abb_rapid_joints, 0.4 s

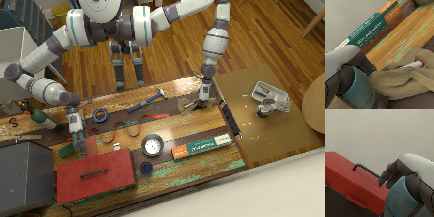R joints 82 62 -60 131 10 -58 68, 732 -185 213, 56 10 -82, 81 15 57, 90, tips 21 2 153, 30 113 155, 5 113 155. L joints 52 115 -67 126 16 -10 80, 439 565 41, 3 0 -100, -100 8 -3, 7, tips 21 -38 153, 29 -68 155, 6 -63 154. Torso joints 387. Base. Camera 1040 237 1192, -44 4 -90, 7 100 0
T_ROB_R: MoveAbsJ [81.6,62.3,-59.5,131.0,10.4,-57.6,68.4], vmax, fine, tool0;
T_ROB_R: g_MoveTo 90.2;
T_ROB_R: Set_thumb [21.0,2.4,153.5];
T_ROB_R: Set_index [29.8,112.9,154.6];
T_ROB_R: Set_middle [5.5,112.9,154.8];
T_ROB_L: MoveAbsJ [51.7,114.9,-67.1,126.1,15.8,-9.9,80.3], vmax, fine, tool0;
T_ROB_L: g_MoveTo 7.5;
T_ROB_L: Set_thumb [20.6,-37.9,152.9];
T_ROB_L: Set_index [29.4,-68.0,155.5];
T_ROB_L: Set_middle [5.7,-63.5,154.4];
Set_torso [387.0];
Set_base [0.0,0.0,0.0];

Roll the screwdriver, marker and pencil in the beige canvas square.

T_ROB_R: g_MoveTo 90.3;
T_ROB_R: Set_index [29.8,113.2,154.6];
T_ROB_R: Set_middle [5.5,113.1,154.8];
T_ROB_L: MoveAbsJ [53.3,112.8,-69.2,125.3,14.4,-10.9,80.2], vmax, fine, tool0;
T_ROB_L: g_MoveTo 0.3;
T_ROB_L: Set_thumb [22.6,-46.2,150.9];
T_ROB_L: Set_index [29.3,-64.4,154.3];
T_ROB_L: Set_middle [5.7,-69.5,154.5];
Set_base [0.1,-0.1,0.0];
